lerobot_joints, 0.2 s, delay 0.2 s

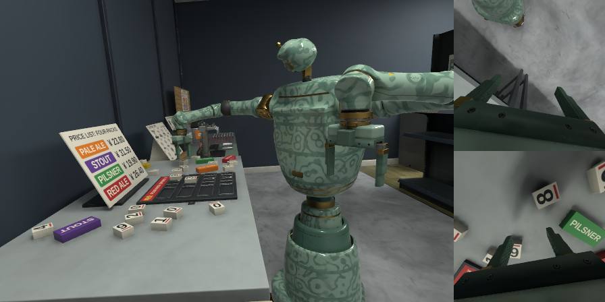R joints -40 93 41 79 124 -98 -89, 395 -627 918, -1 1 -100, -94 -33 0, 68. L joints 116 80 -99 119 135 -116 77, 401 387 1003, 0 -1 -100, 0 100 -1, 110. Torso joints 284. Base. Camera 968 714 1188, -54 -83 -18, -83 55 -7
{"right_j1.pos": -40.5, "right_j2.pos": 92.8, "right_j3.pos": 40.8, "right_j4.pos": 78.8, "right_j5.pos": 124.0, "right_j6.pos": -98.1, "right_j7.pos": -88.9, "right_grip.pos": 62, "left_j1.pos": 115.8, "left_j2.pos": 80.5, "left_j3.pos": -98.5, "left_j4.pos": 119.0, "left_j5.pos": 135.0, "left_j6.pos": -116.4, "left_j7.pos": 77.5, "left_grip.pos": 100, "t1.pos": 284.5, "forward.pos": 0.0, "left.pos": 0.0, "turn_left.pos": 0.0}

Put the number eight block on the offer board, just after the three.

{"right_j1.pos": -44.3, "right_j2.pos": 94.9, "right_j3.pos": 37.8, "right_j4.pos": 62.0, "right_j5.pos": 127.7, "right_j6.pos": -92.5, "right_j7.pos": -117.9, "right_grip.pos": 62, "left_j1.pos": 115.8, "left_j2.pos": 80.4, "left_j3.pos": -98.5, "left_j4.pos": 118.9, "left_j5.pos": 135.0, "left_j6.pos": -116.4, "left_j7.pos": 77.5, "left_grip.pos": 100, "t1.pos": 284.5, "forward.pos": 0.0, "left.pos": 0.0, "turn_left.pos": 0.0}
